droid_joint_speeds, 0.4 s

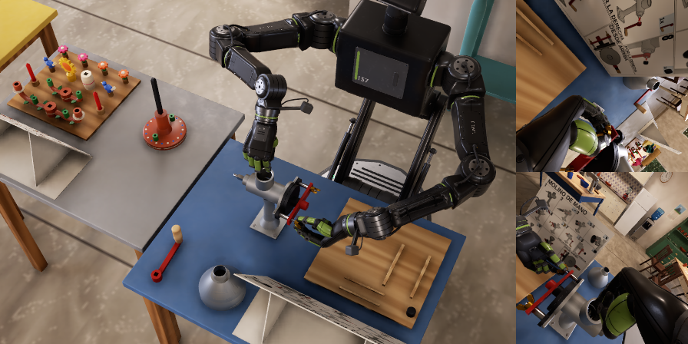R joints 105 39 -83 97 -104 78 -128, 551 -123 1068, 0 6 -100, 99 15 1, 0, tips 21 44 80, 17 48 125, 6 44 74, -10 40 67, -22 38 60. L joints 81 30 -83 68 126 -53 108, 608 4 967, 3 -100 2, -17 1 98, 5, tips 14 -32 124, 24 -53 125, 6 -51 125, -10 -43 56, -22 -41 51. Torso joints 358. Base. Camera 1481 428 2475, -51 -32 -80, -49 87 -3

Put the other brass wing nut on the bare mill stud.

[0.00, 0.00, 0.00, 0.00, 0.00, 0.00, 0.00, 1.00, 0.000, 0.000, 0.000, 0.000, 0.000, 0.000, 0.000, 0.000, 0.000, 0.000, 0.000, 0.000, 0.000, 0.000, 0.000, 0.00, -0.01, 0.01, -0.03, 0.00, -0.02, -0.01, 1.00, 0.000, 0.000, 0.000, 0.000, 0.000, 0.000, 0.000, 0.000, 0.000, 0.000, 0.000, 0.000, 0.000, 0.000, 0.000, 0.000, 0.000, 0.000, 0.000]
